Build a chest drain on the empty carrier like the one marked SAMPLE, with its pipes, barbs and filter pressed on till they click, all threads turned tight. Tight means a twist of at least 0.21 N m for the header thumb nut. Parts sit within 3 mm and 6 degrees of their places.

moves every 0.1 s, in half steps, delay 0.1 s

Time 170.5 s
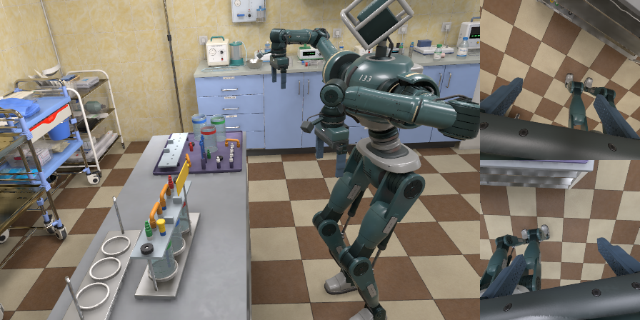C528 R539621655500600499475501597110e594579705 L559631473501600500475500597110e628588445

hold
R500494500 L500494500
R500480500e500482500 L500482500e500482500
R500464500e500464500 L500464500e500464500
R500454500e500456500 L500454500e500456500
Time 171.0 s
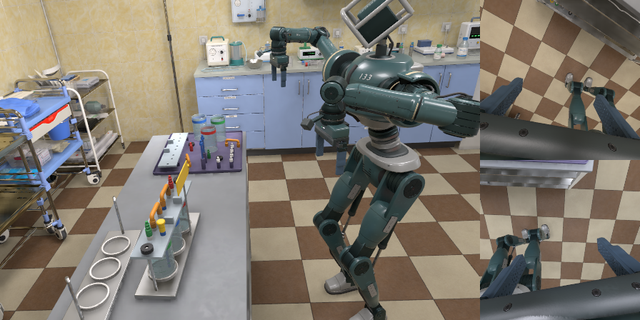C528 R539616655500600499474501597110e594575705 L559627473500600500475500597110e628584445

R500452500e500456500 L500452500e498458500
R500454500e500458500 L500454500e500458500
R500464500e500462500 L500464500e500460500
R500482500e500470502 L500480500e502470500
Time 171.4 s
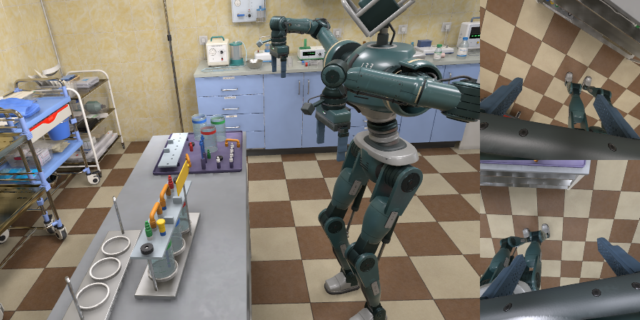C528 R539607655500600499475501597110e594568705 L559618473500600500475500597110e627577445

hold
hold
hold
hold
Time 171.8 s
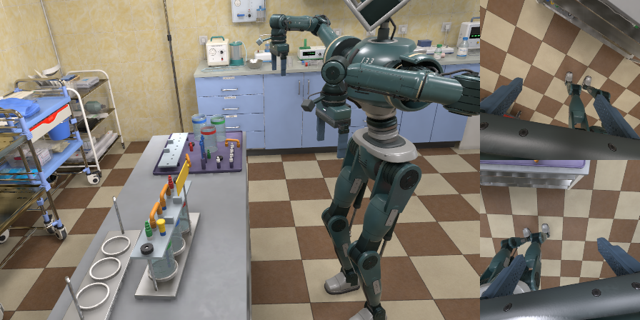C528 R539606655500600499474501597110e594564705 L559617473501600500475500597110e628573445

hold
B501501498
B503502491
B505504483
B508506474
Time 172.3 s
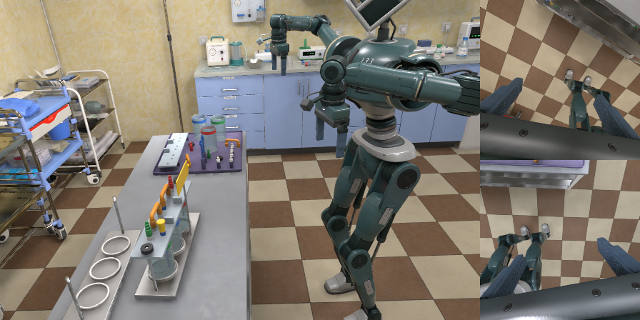C528 R540606656500600499476501597110e596564705 L557617473500600500476500597110e623573444

B511509465
B514511457
B516512451
B518513444
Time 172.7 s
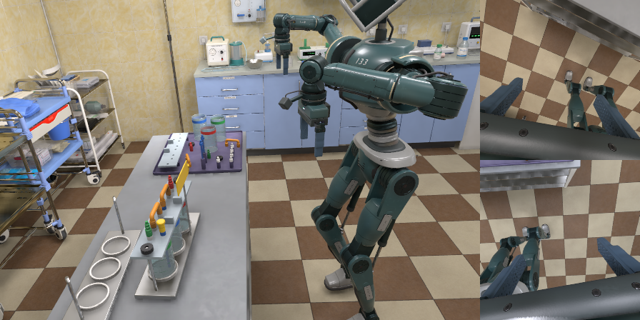C528 R545606661500600499487501599110e608564703 L541617477500600500488500599110e602573441

B520515438
B522516433
B524517429
B525518425
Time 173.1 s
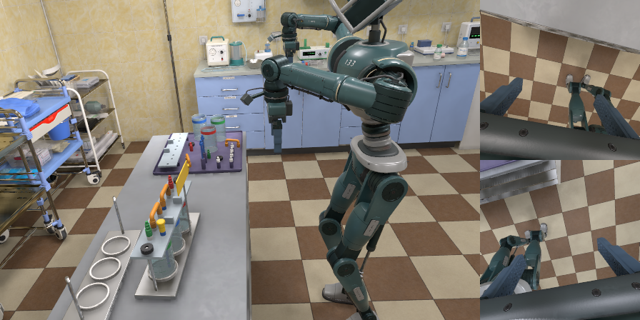C528 R553606667500600499504501600110e621564698 L519617487500600500504500600110e576573440

B526518422
B526518419
B526519419
B527519419
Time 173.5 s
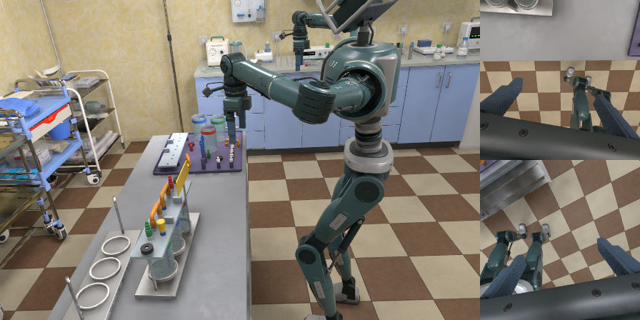C528 R567606673500600499528501596110e640564687 L490617506501600500528500596110e535573447

B527518421
B526518423
B524518425
B523517429
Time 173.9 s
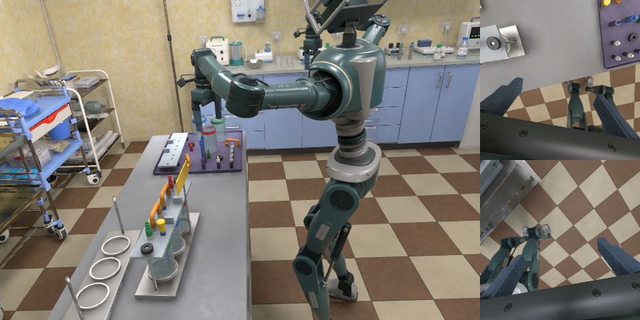C528 R582606676499600499550501586110e656564672 L467617532500600499550500586110e496573465

B522515433
B520514438
B518513445
B515512452
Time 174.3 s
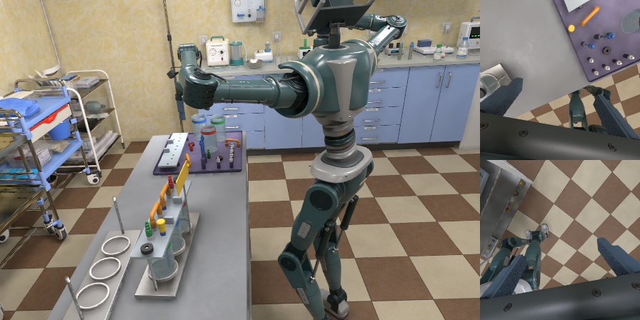C528 R595606675499600500567501574110e667564656 L453617559500600499567500574110e467573486

B513510459
B510508467
B508506475
B505504483
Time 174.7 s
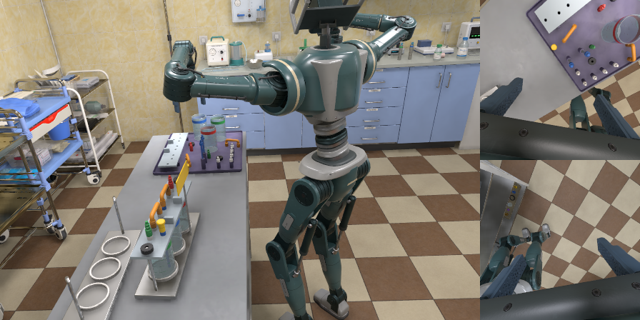C528 R602606673499600500576501565110e671564645 L447617576500600499576500565110e452573502

B503502492
hold
hold
hold
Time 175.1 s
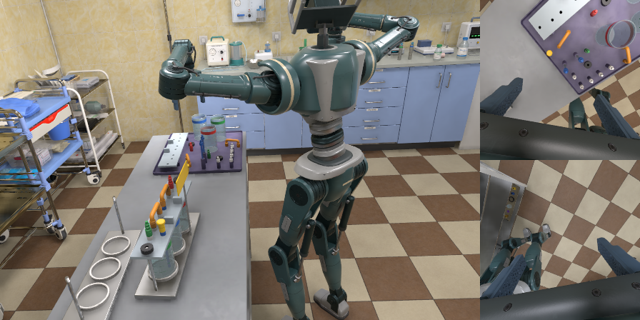C528 R604606673499600500578501562110e672564642 L446617581500600499578500562110e448573507

hold
L506508522500498500478
L512516548500494500500
L516522572500492500500
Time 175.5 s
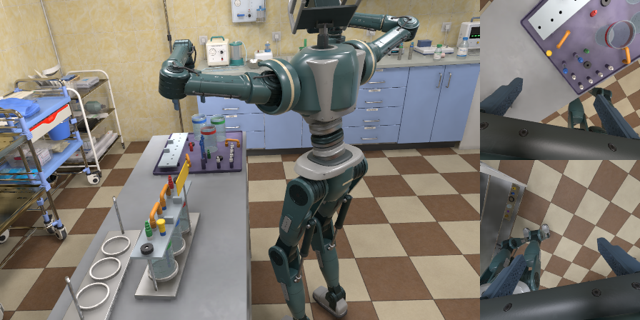C528 R604606672499600500578501562110e672564642 L446617582500600500578500563107e448572508

L521528586500488500500
L523532592500486500500
L523532592502484500500e499484590
L523530592502482500500
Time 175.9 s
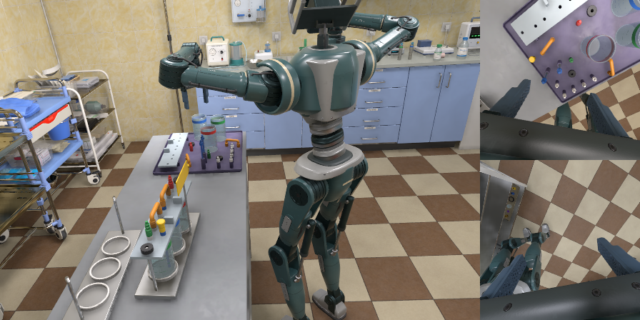C528 R604606673499600500578501562110e672564642 L451624602500600499571500570088e446568530

L523530592502482500500
L523532594502482500500
L523532592502480502500
L523532592502482502500
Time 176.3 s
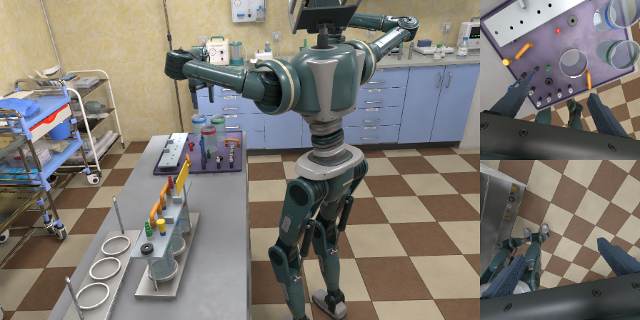C528 R604606673499600500578501562110e672564642 L456630620501600499562500578088e447568546

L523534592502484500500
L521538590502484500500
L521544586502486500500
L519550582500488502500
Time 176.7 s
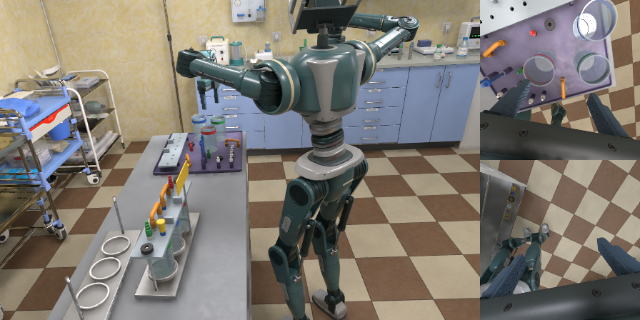C528 R604606673499600500578501562110e672564642 L461638640500600500551500586088e453572566

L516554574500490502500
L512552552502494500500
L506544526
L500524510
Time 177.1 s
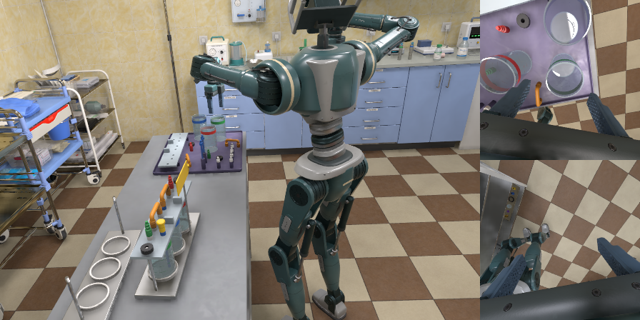C528 R605606673499600500578501562110e672564642 L465650655500600500545500589088e463580582

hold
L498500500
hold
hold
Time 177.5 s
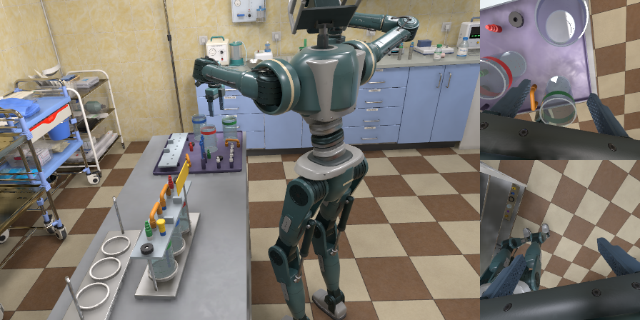C528 R604606673499600500578501562110e672564642 L465653657500600500545500589088e463582583

hold
L532492488e496478494
L562488478e492470486
L568498474
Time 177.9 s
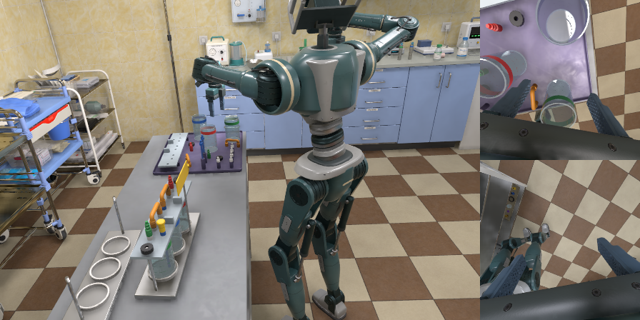C528 R604606673499600500578501562110e672564642 L467652656500600500545500589088e463581582

L556510478
L532508488
hold
L502500500
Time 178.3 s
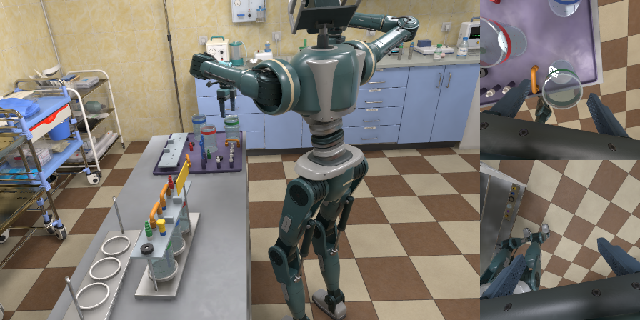C528 R604606673499600500578501562110e672564642 L479653651500600500545500589088e462578581

hold
L502504500
L508516502
L514532502498500500500
L514544502
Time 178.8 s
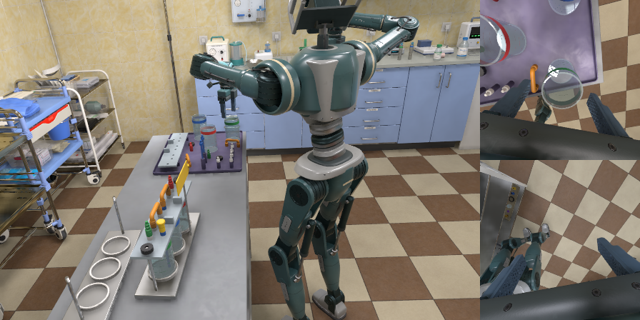C528 R604606673499600500578501562110e672564642 L480654651500600500545500589088e462579581

L510550502
L504546502
L500538500
L500520500
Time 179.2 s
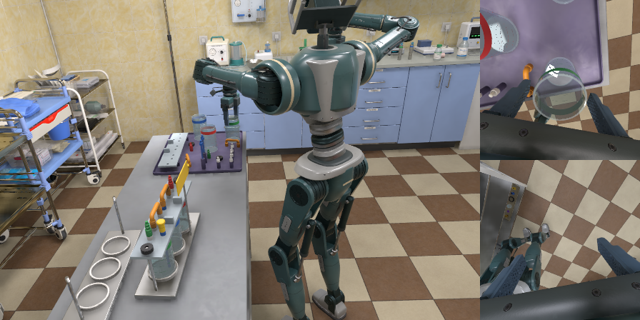C528 R604606673499600500578501562110e672564642 L482664652500600499545501589088e464584584

hold
hold
L500500500500500500480
hold
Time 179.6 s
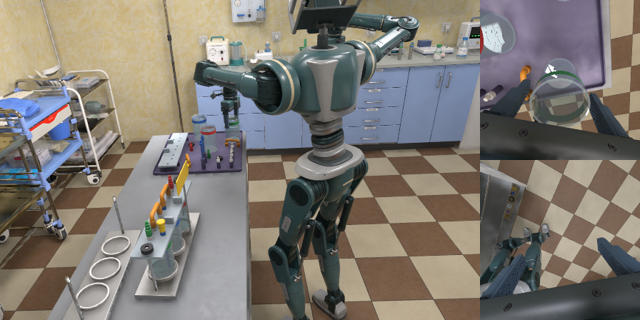C528 R604606673499600500578501562110e672564642 L482667652500600499545500589088e464586584

hold
hold
L500498500
L500490500
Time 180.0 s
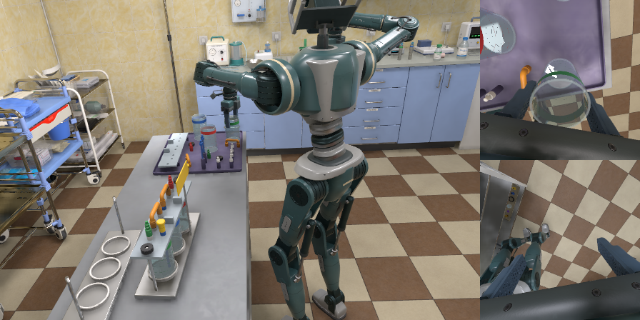C528 R604606673499600500578501562110e672564642 L482667652500600499545500589072e464586584

L498476500500500500496
L498444498
L496416494500498500500
L490400484500496500500
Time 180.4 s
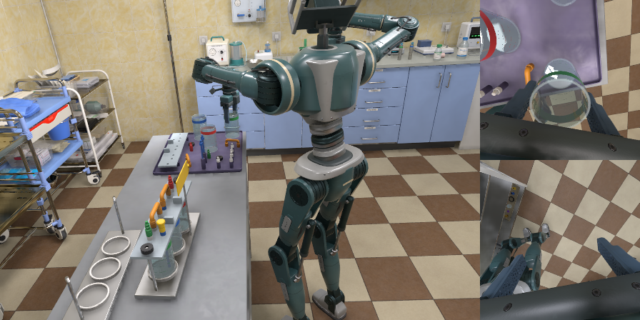C528 R604606673499600500578501562110e672564642 L482656651500600500544500590072e462580582

L482398474500496500500e484438466
L470404460500492500500
L462414448498490500500
L452430436498486498500
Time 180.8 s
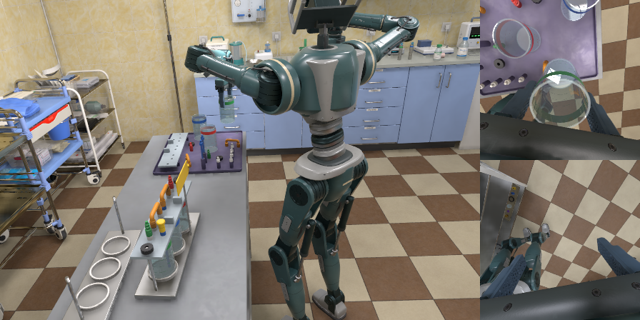C528 R604606673499600500578501562110e672564642 L475635643500600500539500592072e457568571

L446444426500482500500
L441460418500478500500
L439472414500478500500
L437484412500476500500e475494406
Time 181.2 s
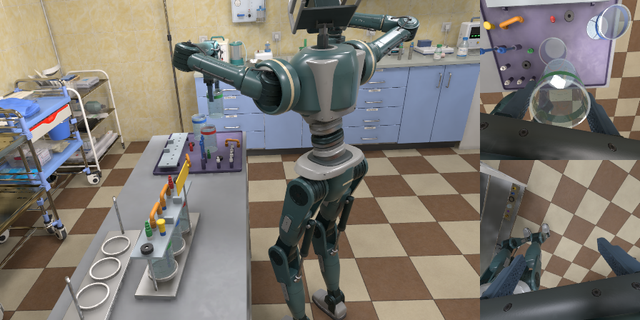C528 R604606673499600500578501562110e672564642 L464626628500600500527500596072e452564557

L439492410498472500500
L441494408498470498500
L441496408500470500500
L441496406500468500500
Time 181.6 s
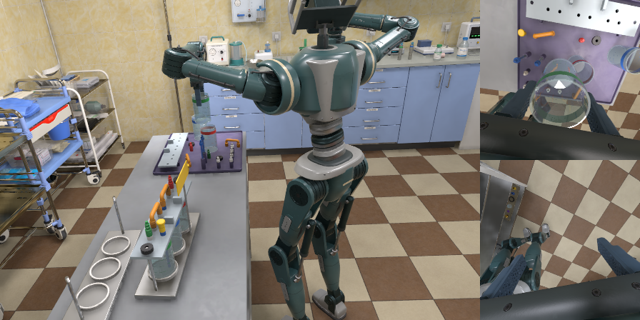C528 R604606673499600500578501562110e672564642 L449623605500600500503500600072e446566530

L445498404498468500500
L445498404498466500500e507522412
L447496404500466500500e513524412
L449496404500466500500e517530416
